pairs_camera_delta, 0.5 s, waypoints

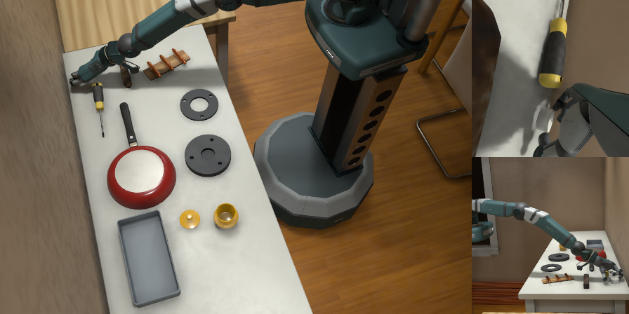R -513 -280 1631, -59 -12 80, -65 65 -39, 30, tips 16 16 107, 16 78 107, 6 44 74. Base. Camera 1293, 2 -50 -87

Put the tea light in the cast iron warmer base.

position x=+0 y=+0 z=+0 rotation rx=-0.2 ry=-0.4 rz=-0.6 grip=-11 thumb thumb_x=+1 thumb_y=+6 thumb_z=-1 index index_x=+1 index_y=-9 index_z=+0 middle middle_x=+0 middle_y=+0 middle_z=+0 | base forward=+0 left=+0 turn_left=-0.1
